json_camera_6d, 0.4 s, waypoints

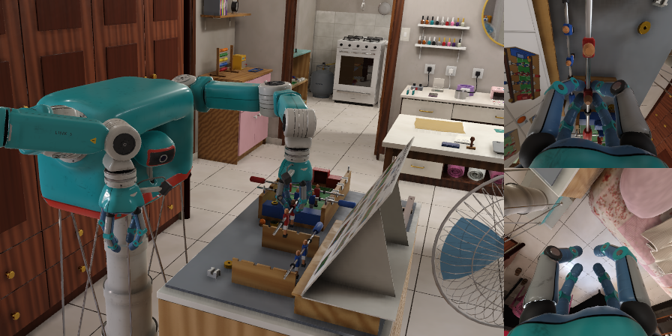R -258 148 1038, -4 94 33, -38 29 -88, 27, tips 0 -20 123, 21 0 123, 0 20 123, -21 0 123. L 102 96 1280, -4 94 34, -90 12 -42, 15, tips 0 15 123, 14 0 123, 0 -14 123, -14 0 123. Base. Camera 675, 4 -94 -33
{"right": {"position": [-0.258, 0.148, 1.038], "rotation": [0.923, 0.164, -0.349, -0.383, 0.286, -0.878], "gripper": 0.027, "thumb": [0.000, -0.020, 0.123], "index": [0.021, 0.000, 0.123], "middle": [0.000, 0.020, 0.123], "ring": [-0.021, 0.000, 0.123]}, "left": {"position": [0.102, 0.096, 1.280], "rotation": [0.437, 0.324, -0.839, -0.899, 0.119, -0.422], "gripper": 0.015, "thumb": [0.000, 0.015, 0.123], "index": [0.014, 0.000, 0.123], "middle": [0.000, -0.014, 0.123], "ring": [-0.014, 0.000, 0.123]}, "base": [0.000, 0.000, 0.000]}

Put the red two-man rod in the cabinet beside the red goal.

{"right": {"position": [-0.257, 0.147, 1.039], "rotation": [0.923, 0.164, -0.349, -0.383, 0.286, -0.878], "gripper": 0.027, "thumb": [0.000, -0.020, 0.123], "index": [0.020, 0.000, 0.123], "middle": [0.000, 0.021, 0.124], "ring": [-0.021, 0.000, 0.123]}, "left": {"position": [0.131, 0.035, 1.396], "rotation": [0.802, 0.235, -0.549, -0.596, 0.247, -0.764], "gripper": 0.001, "thumb": [0.000, 0.007, 0.119], "index": [0.001, 0.000, 0.117], "middle": [0.000, -0.002, 0.117], "ring": [-0.001, 0.000, 0.117]}, "base": [0.000, 0.000, 0.000]}
